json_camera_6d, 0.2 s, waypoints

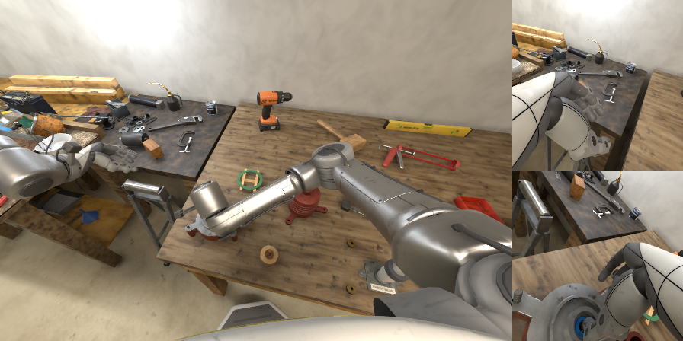R -169 130 689, 0 66 76, -31 -72 62, 41, tips 12 11 130, 16 90 131, 7 47 80, -11 44 71. L -389 -24 581, 54 24 81, 54 64 -55, 34, tips 14 -26 134, 26 -76 135, 7 -76 136, -11 -43 71. Base. Camera 689, 0 -65 -76
{"right": {"position": [-0.169, 0.130, 0.689], "rotation": [-0.951, 0.233, -0.205, -0.310, -0.718, 0.623], "gripper": 0.041, "thumb": [0.012, 0.011, 0.130], "index": [0.016, 0.090, 0.131], "middle": [0.007, 0.047, 0.080], "ring": [-0.011, 0.044, 0.071]}, "left": {"position": [-0.389, -0.024, 0.581], "rotation": [0.648, -0.732, -0.211, 0.541, 0.637, -0.549], "gripper": 0.034, "thumb": [0.014, -0.026, 0.134], "index": [0.026, -0.076, 0.135], "middle": [0.007, -0.076, 0.136], "ring": [-0.011, -0.043, 0.071]}, "base": [0.000, 0.000, 0.000]}

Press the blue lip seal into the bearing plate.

{"right": {"position": [-0.169, 0.135, 0.695], "rotation": [-0.951, 0.233, -0.205, -0.310, -0.718, 0.623], "gripper": 0.041, "thumb": [0.013, 0.012, 0.130], "index": [0.017, 0.091, 0.132], "middle": [0.007, 0.047, 0.079], "ring": [-0.011, 0.044, 0.071]}, "left": {"position": [-0.389, -0.023, 0.581], "rotation": [0.648, -0.732, -0.211, 0.541, 0.637, -0.549], "gripper": 0.034, "thumb": [0.014, -0.026, 0.134], "index": [0.026, -0.076, 0.136], "middle": [0.007, -0.076, 0.136], "ring": [-0.011, -0.044, 0.070]}, "base": [0.000, 0.000, 0.000]}
